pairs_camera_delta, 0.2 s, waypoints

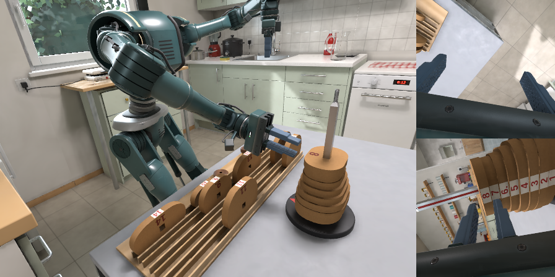R 207 21 564, 77 38 -51, -7 85 52, 24. L 245 -349 941, 8 91 41, 28 -42 86, 110. Base. Camera 433, -8 -91 -41

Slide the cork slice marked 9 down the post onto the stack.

R: position x=-21 y=+7 z=+3 rotation rx=+6.6 ry=-3.8 rz=+7.1 | L: position x=+0 y=+0 z=+0 | base forward=+0 left=+0 turn_left=+0.0
